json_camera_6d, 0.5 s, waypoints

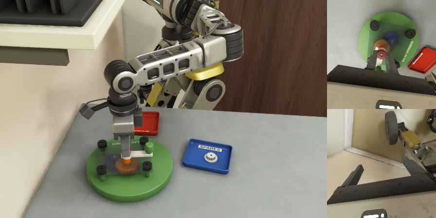R -93 -11 1873, 0 82 58, 45 52 -73, 110. L -96 99 873, -1 82 58, -10 -57 81, 24. Base. Camera 1532, 0 -82 -58
{"right": {"position": [-0.093, -0.011, 1.873], "rotation": [0.891, -0.259, 0.372, 0.453, 0.515, -0.727], "gripper": 0.110}, "left": {"position": [-0.096, 0.099, 0.873], "rotation": [-0.995, 0.051, -0.085, -0.099, -0.575, 0.812], "gripper": 0.024}, "base": [0.000, 0.000, 0.000]}

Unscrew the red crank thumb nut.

{"right": {"position": [-0.094, -0.010, 1.873], "rotation": [0.894, -0.253, 0.370, 0.449, 0.517, -0.729], "gripper": 0.110}, "left": {"position": [-0.097, 0.100, 0.874], "rotation": [-0.995, 0.050, -0.083, -0.097, -0.575, 0.813], "gripper": 0.039}, "base": [0.000, 0.000, 0.000]}
